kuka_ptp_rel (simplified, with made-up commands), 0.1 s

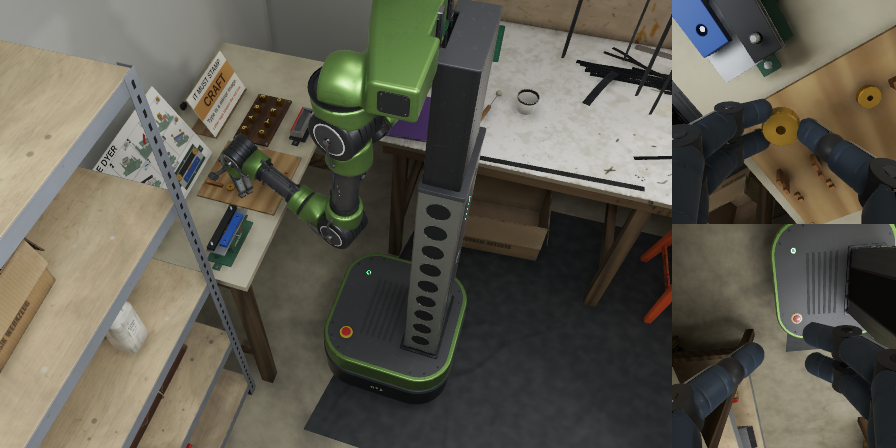R joints -76 -37 136 -39 -87 -107, 194 -76 903, 0 0 -100, -100 -1 0, 27, tips 0 -22 146, 12 21 147, -12 22 146. L joints -17 -2 108 12 -67 162, 496 70 892, 0 -1 -100, 82 -57 0, 16, tips 0 17 145, 12 -16 147, -12 -16 147. Torso joints 692. Base. Camera -238 1089 2369, 23 -54 -81, -94 -34 -4

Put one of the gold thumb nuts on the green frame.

R: GRIP(26.9)
L: PTP_REL {A1 0.85, A2 -0.09, A3 0.25, A4 -0.93, A5 0.07, A6 1.22}
L: GRIP(1.0)
